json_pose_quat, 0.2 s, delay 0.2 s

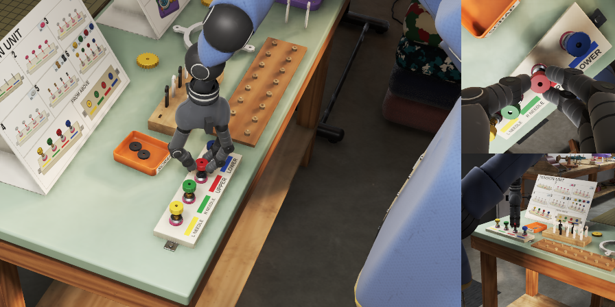R 568 112 933, 0 0 -100, -61 -79 0, 15, tips 0 -20 176, 15 18 178, -15 17 178. Base. Camera -86 1071 2071, 37 -62 -69, -82 -56 6
{"arm": {"position": [0.568, 0.112, 0.933], "rotation": [0.001, -0.946, 0.325, 0.000], "gripper": 0.015, "thumb": [0.000, -0.020, 0.176], "index": [0.015, 0.018, 0.178], "middle": [-0.015, 0.017, 0.178]}, "base": [0.000, 0.000, 0.000]}

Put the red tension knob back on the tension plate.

{"arm": {"position": [0.570, 0.110, 0.933], "rotation": [-0.002, -0.747, 0.665, 0.002], "gripper": 0.000, "thumb": [0.000, -0.010, 0.173], "index": [0.015, 0.011, 0.175], "middle": [-0.015, 0.010, 0.176]}}
